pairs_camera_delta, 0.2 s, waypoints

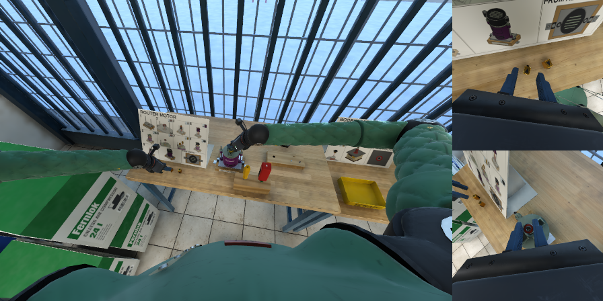R 26 -33 785, -50 15 85, 64 -61 48, 21. L -338 93 854, 26 27 93, 81 46 -36, 38. Base. Head -8 52. Camera 799, 0 -61 -79

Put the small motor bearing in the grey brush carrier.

R: position x=+1 y=+0 z=+0 grip=-21 | L: position x=+0 y=+0 z=+0 | base forward=+0 left=+0 turn_left=+0.0
